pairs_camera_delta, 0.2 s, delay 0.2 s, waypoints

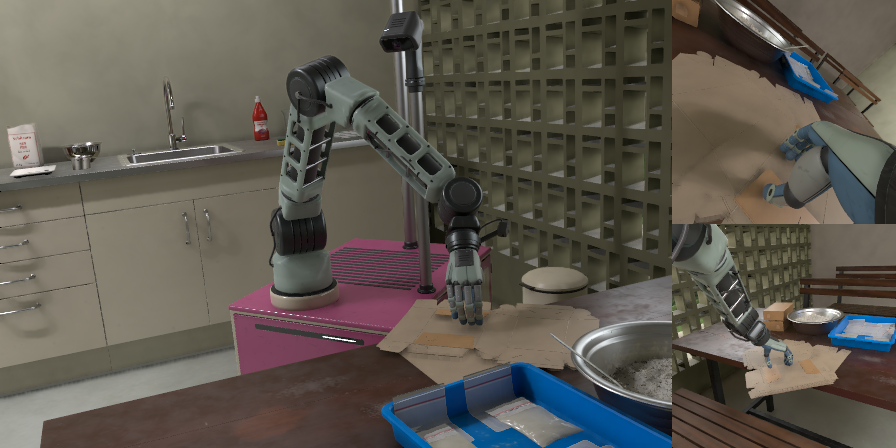R 260 163 1228, 16 97 20, -21 23 -95, 43, tips 13 16 104, 17 73 105, 4 70 105, -11 73 102, -24 75 91. Camera 478, -8 -97 -22

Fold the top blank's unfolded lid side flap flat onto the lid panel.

position x=+1 y=-53 z=+7 rotation rx=-4.5 ry=-0.1 rz=+0.9 grip=+37 thumb thumb_x=+0 thumb_y=-25 thumb_z=+0 index index_x=+0 index_y=+15 index_z=-1 middle middle_x=+0 middle_y=+20 middle_z=+0 ring ring_x=+0 ring_y=+15 ring_z=+0 little little_x=+0 little_y=+13 little_z=-5
